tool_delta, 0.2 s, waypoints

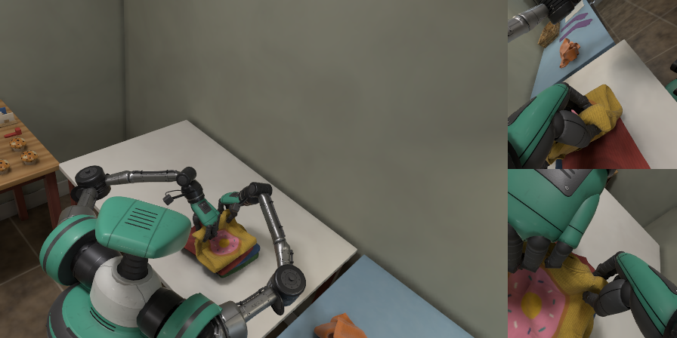R 92 1066 1041, 3 100 -3, -80 4 60, 7, tips 17 38 123, 20 60 126, 5 59 126, -13 51 122, -28 53 109. L 14 1062 939, 3 100 -3, -80 4 59, 5, tips 15 -37 124, 20 -58 126, 2 -56 126, -12 -50 123, -28 -51 110. Base. Camera 1197, 11 61 78, 98 -18 0

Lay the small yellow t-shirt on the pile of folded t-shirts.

R500507507498500500493t504537479i500474489m500484493r500500500l500500500 L501506508497500500495t506462479i499527488m502513493r501507497l501500499 B500500500
